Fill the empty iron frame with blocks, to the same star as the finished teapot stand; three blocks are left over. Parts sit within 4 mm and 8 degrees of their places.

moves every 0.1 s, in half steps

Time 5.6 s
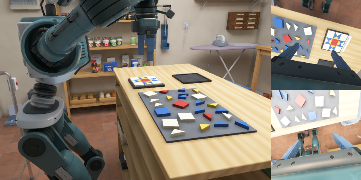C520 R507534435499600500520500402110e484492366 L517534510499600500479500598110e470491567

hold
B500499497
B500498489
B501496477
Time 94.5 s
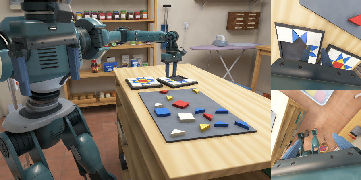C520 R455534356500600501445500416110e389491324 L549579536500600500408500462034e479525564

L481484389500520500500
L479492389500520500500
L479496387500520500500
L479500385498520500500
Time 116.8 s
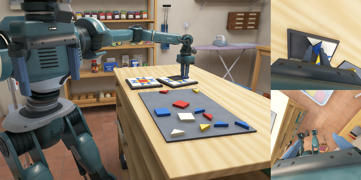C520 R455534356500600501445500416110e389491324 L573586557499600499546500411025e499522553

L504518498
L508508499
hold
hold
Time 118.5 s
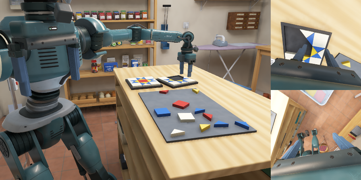C520 R455534357500600501445500416110e389491324 L572581545500600500542500409061e497521554

L474480380500512500500
L472486380500512500500
L472490378498512500500
L472494378498512502500
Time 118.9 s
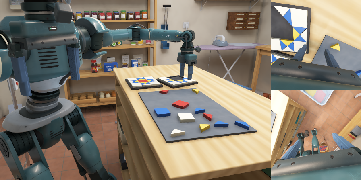C520 R455534356500600501445500416110e389491324 L566578520500600500534499406061e497521554

L474494378500512502500
L474496378500512500500
Re500502500 L472498378500512500500e538500464
L472498380498512502500
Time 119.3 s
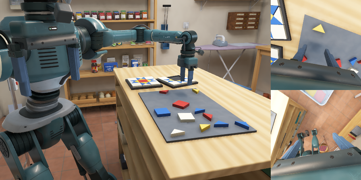C520 R455534356500600500445500416110e389491324 L561577498500600500526500404061e505522548

L474496378498512500500
L472502380500512500500
L472504380500512500500
L474502378500512500500
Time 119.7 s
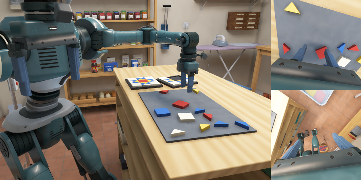C520 R455534356500600501445500416110e389491324 L554577469500600500517500401061e515523536

L474504378498512500500e548500419
L474506380498512500500
L474508380500512500500
L473512384500512500500
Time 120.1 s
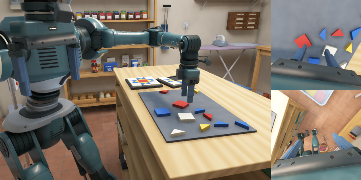C520 R455534357500600500445500416110e389491324 L549578444500600501508501400061e524524518

L478516399500510500500
L483516421498508500500
L490514452498506500500
L494510479
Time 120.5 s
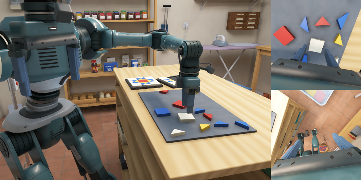C520 R455534356500600501445500416110e389491324 L546582429500600500503500400061e528526503

L499506494
hold
hold
L500500502
hold
